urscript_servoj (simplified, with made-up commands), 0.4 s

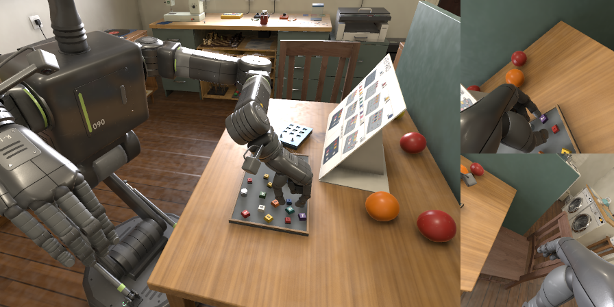R joints 104 73 -56 127 -95 98 -128, 410 -295 289, 0 0 -100, 100 0 0, 96, tips 15 -12 123, 21 106 124, 4 106 125, -13 107 122, -28 104 102. L joints 91 20 -84 91 46 -92 88, 592 58 86, 0 0 -100, -94 -34 0, 11, tips 15 -28 125, 15 -65 125, 6 -44 74, -10 -40 66, -21 -39 60. Torso joints 188. Camera 704 -387 560, -42 68 -60, 87 50 -4
right: servoj([1.8150, 1.2661, -0.9784, 2.2219, -1.6643, 1.7118, -2.2402])
right: rq_move(0)
right: set_thumb([0.015, -0.012, 0.123])
right: set_index([0.021, 0.106, 0.124])
right: set_middle([0.004, 0.106, 0.125])
right: set_ring([-0.013, 0.107, 0.122])
right: set_little([-0.028, 0.104, 0.102])
left: servoj([1.5856, 0.3476, -1.4686, 1.5820, 0.7956, -1.6121, 1.5360])
left: rq_move(226)
left: set_thumb([0.015, -0.028, 0.125])
left: set_index([0.015, -0.065, 0.125])
left: set_middle([0.006, -0.044, 0.074])
left: set_ring([-0.010, -0.040, 0.066])
left: set_little([-0.021, -0.039, 0.060])
set_torso([0.188])

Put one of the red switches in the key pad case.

left: servoj([1.5148, 0.3342, -1.5003, 1.5504, 0.7250, -1.5868, 1.5934])
left: rq_move(225)
left: set_thumb([0.014, -0.028, 0.125])
left: set_index([0.014, -0.065, 0.126])
